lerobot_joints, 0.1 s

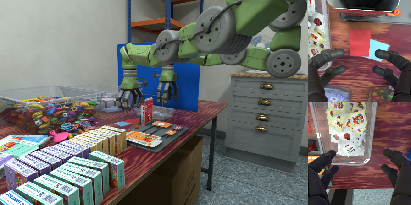R joints 3 -5 96 10 134 127 -138, 541 -220 91, 0 0 -100, 1 -100 0, 93, tips 18 -55 147, 18 55 147, -18 55 147, -18 -55 147. L joints -24 54 17 25 39 -117 -26, 645 -49 63, 0 0 -100, -2 100 0, 54, tips 18 35 134, 18 -35 135, -18 -35 135, -18 35 135. Torso joints 557. Base. Camera 98 622 269, 52 -83 -20, -85 -53 1
{"right_j1.pos": 2.6, "right_j2.pos": -4.8, "right_j3.pos": 96.4, "right_j4.pos": 10.3, "right_j5.pos": 134.4, "right_j6.pos": 127.3, "right_j7.pos": -138.3, "right_grip.pos": 74, "right_thumb_x.pos": 18.4, "right_thumb_y.pos": -54.8, "right_thumb_z.pos": 147.0, "right_index_x.pos": 18.4, "right_index_y.pos": 54.6, "right_index_z.pos": 146.6, "right_middle_x.pos": -18.4, "right_middle_y.pos": 54.6, "right_middle_z.pos": 146.6, "right_ring_x.pos": -18.4, "right_ring_y.pos": -54.8, "right_ring_z.pos": 146.7, "left_j1.pos": -23.5, "left_j2.pos": 54.2, "left_j3.pos": 16.6, "left_j4.pos": 24.7, "left_j5.pos": 39.4, "left_j6.pos": -117.3, "left_j7.pos": -25.7, "left_grip.pos": 43, "left_thumb_x.pos": 18.4, "left_thumb_y.pos": 34.6, "left_thumb_z.pos": 134.0, "left_index_x.pos": 18.4, "left_index_y.pos": -35.3, "left_index_z.pos": 134.8, "left_middle_x.pos": -18.4, "left_middle_y.pos": -35.2, "left_middle_z.pos": 134.9, "left_ring_x.pos": -18.4, "left_ring_y.pos": 35.0, "left_ring_z.pos": 134.6, "t1.pos": 557.2, "forward.pos": 0.0, "left.pos": 0.0, "turn_left.pos": 0.0}

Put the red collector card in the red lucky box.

{"right_j1.pos": 2.6, "right_j2.pos": -4.7, "right_j3.pos": 96.4, "right_j4.pos": 10.3, "right_j5.pos": 134.4, "right_j6.pos": 127.3, "right_j7.pos": -138.3, "right_grip.pos": 74, "right_thumb_x.pos": 18.4, "right_thumb_y.pos": -54.9, "right_thumb_z.pos": 147.0, "right_index_x.pos": 18.4, "right_index_y.pos": 55.3, "right_index_z.pos": 146.6, "right_middle_x.pos": -18.4, "right_middle_y.pos": 55.4, "right_middle_z.pos": 146.6, "right_ring_x.pos": -18.4, "right_ring_y.pos": -54.6, "right_ring_z.pos": 146.6, "left_j1.pos": -23.6, "left_j2.pos": 55.2, "left_j3.pos": 12.8, "left_j4.pos": 24.7, "left_j5.pos": 36.6, "left_j6.pos": -112.9, "left_j7.pos": -28.0, "left_grip.pos": 45, "left_thumb_x.pos": 18.4, "left_thumb_y.pos": 35.9, "left_thumb_z.pos": 135.6, "left_index_x.pos": 18.4, "left_index_y.pos": -36.8, "left_index_z.pos": 137.0, "left_middle_x.pos": -18.4, "left_middle_y.pos": -36.8, "left_middle_z.pos": 137.0, "left_ring_x.pos": -18.4, "left_ring_y.pos": 37.0, "left_ring_z.pos": 137.0, "t1.pos": 557.2, "forward.pos": -0.1, "left.pos": 0.0, "turn_left.pos": 0.0}
